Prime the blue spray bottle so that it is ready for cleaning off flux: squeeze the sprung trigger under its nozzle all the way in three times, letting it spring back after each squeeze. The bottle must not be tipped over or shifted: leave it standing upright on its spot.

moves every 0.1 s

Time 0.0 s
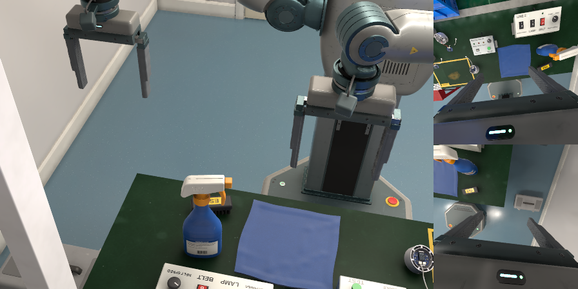C543 R452659462500600500402500522128e457597547 L557658405500600500402500522128e640604421

R501499501500500500497 L501499501500500500483
R506501497497499500500 L495500502500499502500
R514506492493498501495 L485501503500499505465
R524511484487496501500 L472501505501498508500
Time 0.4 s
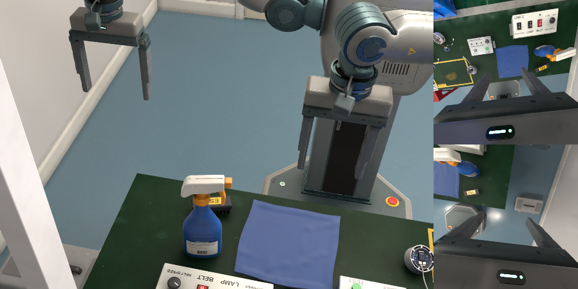C543 R454660460500600495402500520120e456598548 L554659405497600500402497521088e639604421

R534516477482495501495 L461501507501497510478
R541519473479494501500 L454501508501496511500
R545521471477494501496 L451501508501496512478e475509505
R548521470477493501500 L450500508501496512500e474509506
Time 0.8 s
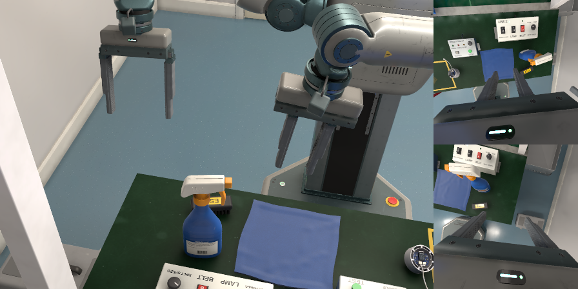C543 R468668450498596471401502513111e453606553 L537660408484599502403484517043e632607422

R549521469477493500495 L451499507501496512477e474509507
R549520469477493500500 L451499507501497512500e474511507
R547520469477493500500 L452501507501497512480e475512507
R545519469477493501500 L451502508501496513500e476513506
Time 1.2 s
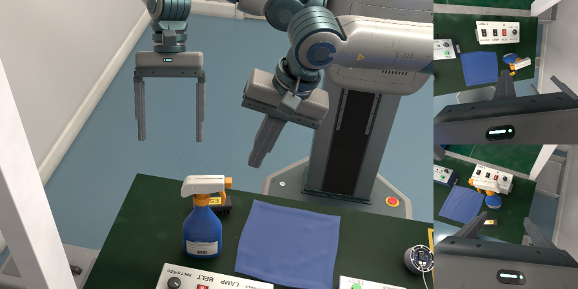C543 R482674440500587450400503505106e449615553 L522660410473596503405472513000e623610425

R543518470477493501500 L451503508501496514500e478515505
R540517471477493501500 L452505507501496515500e481517503
R536516472477493500497 L455508507502496515500
R529513475479494500500 L463509505501495514500
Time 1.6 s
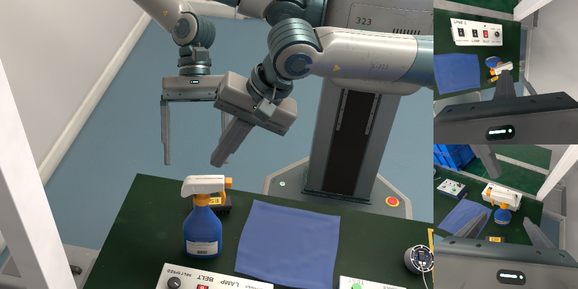C543 R497682428504568427400501496103e447621548 L503662413455589503411455507000e616615426

R521510480482495500500 L473509504501496512500
R513506487488496500500 L485507503500497509500
R507502494
L499500502500500502500
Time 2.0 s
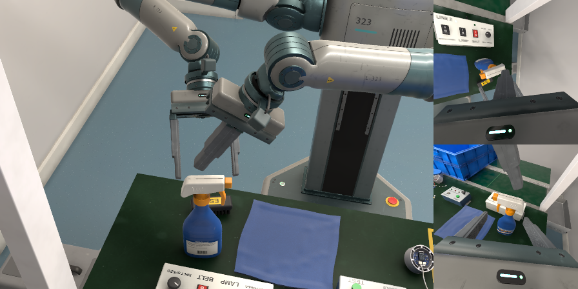C543 R501684424507558419400500491103e445628544 L497665414447585502415447503000e616620425

R501498500499500500500
hold
hold
R501499501
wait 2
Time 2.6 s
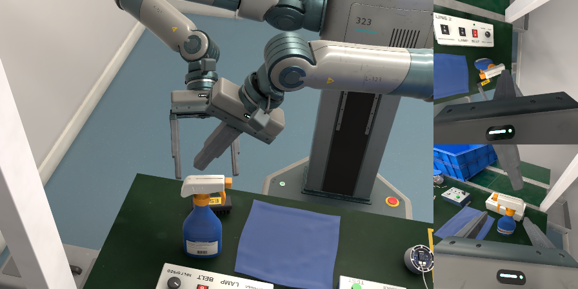C543 R501684424507557418400500491103e445628544 L497665414447585502415447504000e616620425

R502498502 L503498501
hold
L503498501
hold
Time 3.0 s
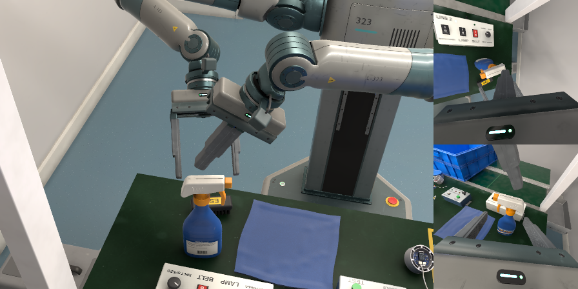C543 R501684424507557418400500491103e445628545 L497664414447585502415447504000e617620425

hold
R501505492 L500507501
R500512483500501501500 L499515501
R501519474 L498521501
R503521471 L499520501
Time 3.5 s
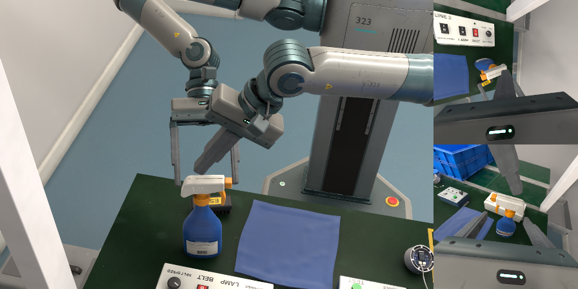C543 R501687419506557418400500492103e446624538 L497669414447585502415447504000e616622424

R503519473 L500516501
R503516478 L501511502
R503511484 L502507501e498502500
R502507489 L502506502e498502500
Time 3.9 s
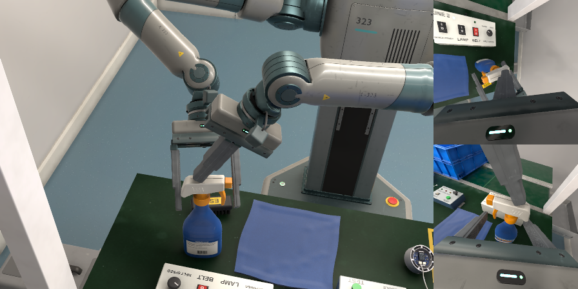C543 R501694410506558418400499492103e447623526 L496673414447585502416447504000e617624423

R502504494
L501507501
hold
hold
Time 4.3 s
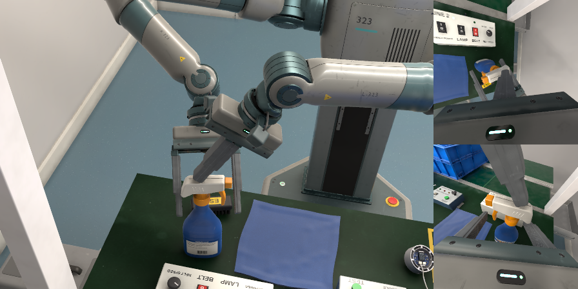C543 R502695409506557418400499492103e448623523 L496673414446584502416446504000e617624423

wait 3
R500499500
R499499500
hold
hold
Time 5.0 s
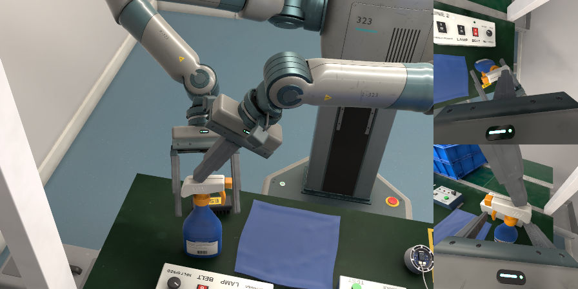C543 R501695409506557418400499492103e448623524 L496673414446584502416446504000e617624423

hold
R501499500500500500460
R501499500500500500460
R501499500500500500460
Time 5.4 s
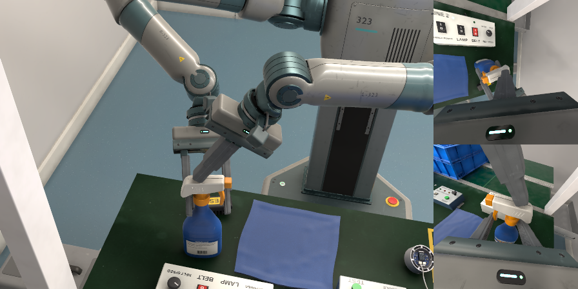C543 R502695409506557418400500492064e447623524 L496673414446584502416446504000e617624423

R499498500500501500476
hold
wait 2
R502497500500500499500
R503497500500500499529
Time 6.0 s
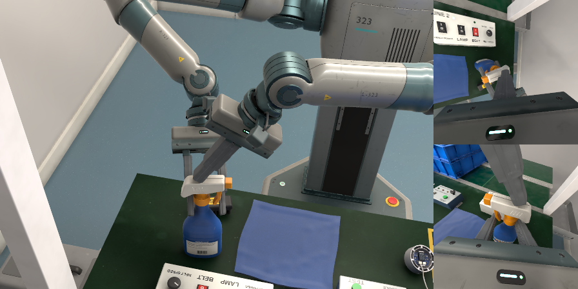C543 R501695409505557418400499492050e447623524 L496673414446584502416446504000e617624423

hold
hold
hold
hold
hold
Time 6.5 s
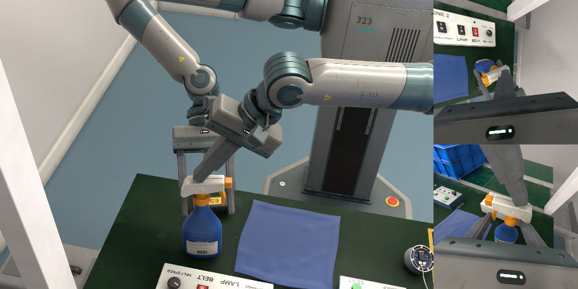C543 R502695409506557418400500492079e447623524 L496673414446584502416446504000e617624423

R500499500500500500461
hold
hold
hold
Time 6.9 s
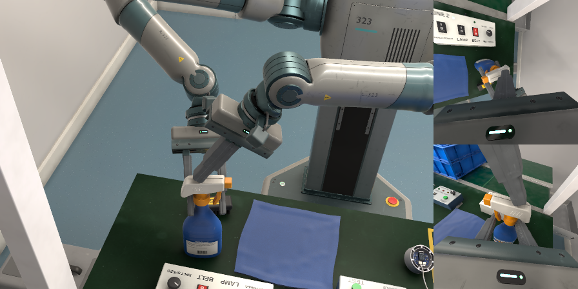C543 R501695409506557418400499493051e447623524 L496673414446584502416446504000e617624423

hold
hold
R503498500500500499529
hold
hold
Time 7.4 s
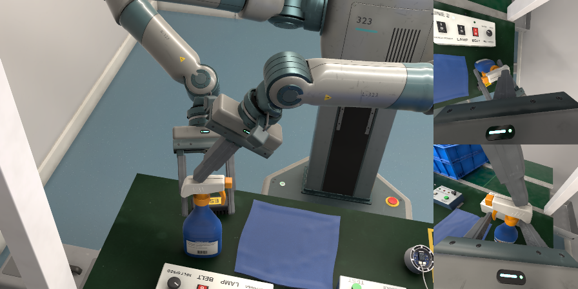C543 R502695409506557418400499492079e447623523 L496673414446584502416446504000e617624423

hold
hold
hold
R500499500500500500460
hold
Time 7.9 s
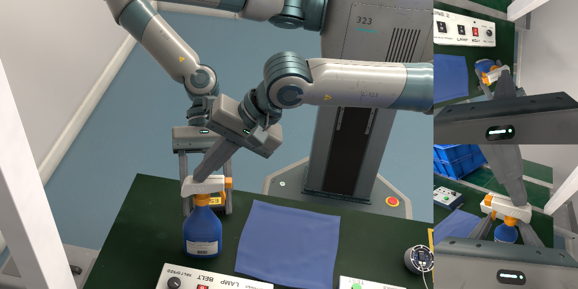C543 R502695409506557418400500492057e447623524 L496673414446584502416446504000e617624423

hold
hold
hold
hold
R503497500500500499540
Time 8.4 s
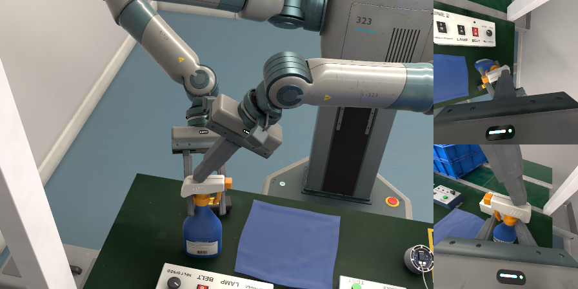C543 R501695409505557418400499492050e447623524 L496673414446584502416446504000e617624423

R503497500500500499540
R500498500500501499540
R500499501500500499513
hold
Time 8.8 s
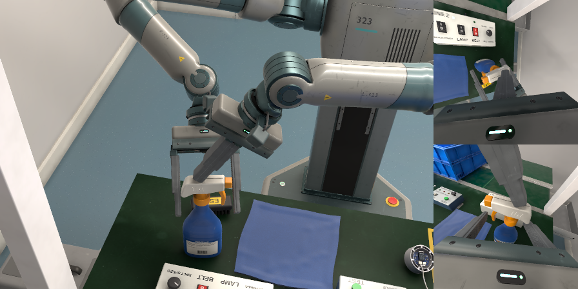C543 R501695409506557418400500493104e447623524 L496673414446584502416446504000e617624423

hold
R501499502 L502505501
R500494509 L502496501
R499487518 L502485501
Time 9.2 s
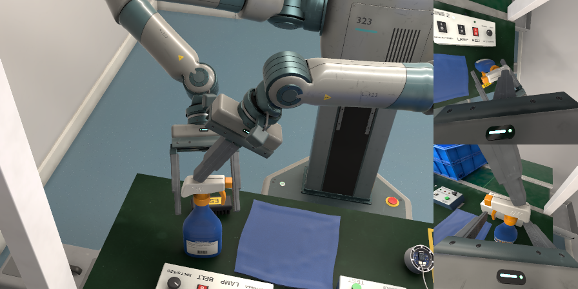C543 R501694410506557418400500492104e447623525 L496673414447585502415447504000e617624423

R498480527 L504470501
R498475533501501500500 L508457502
R494473537505502500500e495511544 L516454502
R489474539511504500500e495520541 L522456500500500500540e514476501
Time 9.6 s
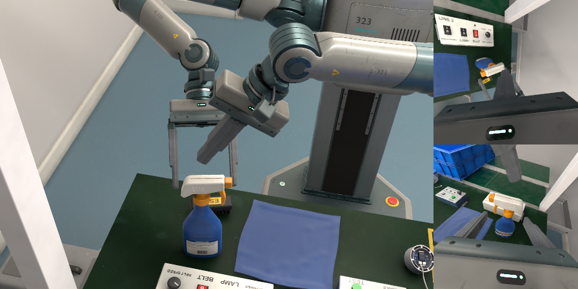C543 R499686421505559420400500494104e446625539 L499659414447585502415447504000e618618425

R484477537515504500500e497520534 L527457499500500500540e519476499
R480481533518504499500 L529455499500500500537e521475500
R483486523515503499500 L525463500
R490492513 L516477501
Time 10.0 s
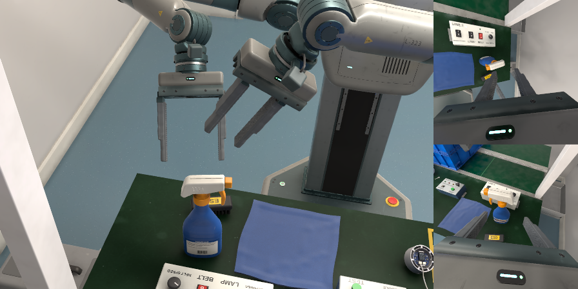C543 R493680432503573431400502498104e445630549 L508645413447585502415447504050e626609424

hold
hold
hold
hold
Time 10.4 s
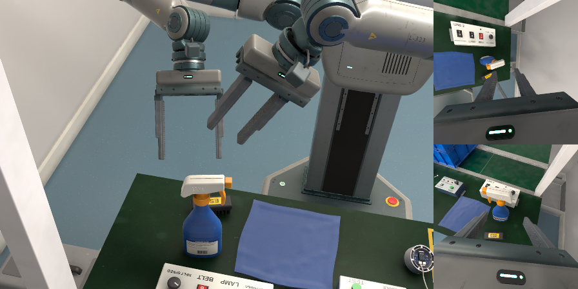C543 R492680432503574433400502499104e445630549 L509644413447585502415447504050e626608424

hold
hold
R503499501
hold
hold
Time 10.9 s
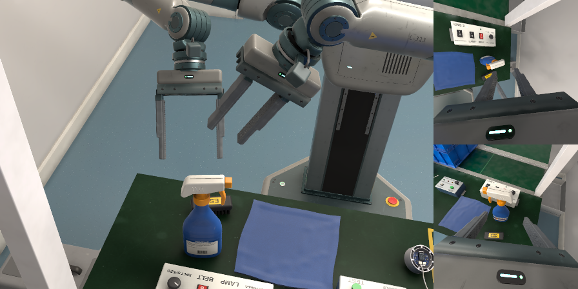C543 R493680432502574433400502499104e445629549 L509644413447585502415447504050e626608424

hold
R501498501
hold
hold
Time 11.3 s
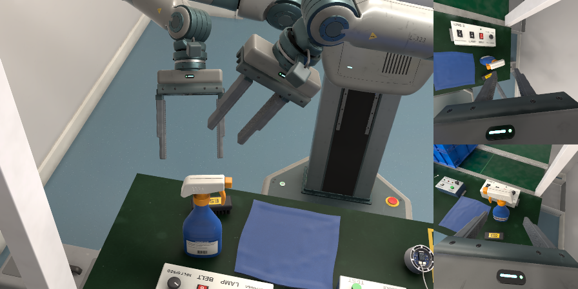C543 R493679432502574433400502499104e445629549 L509644413447585502415447504050e626608424

hold
hold
hold
hold
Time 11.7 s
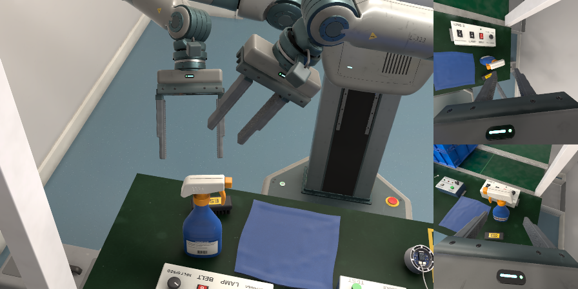C543 R493679432502574433400502499104e445629549 L509644413447585502415447504050e626608424

done
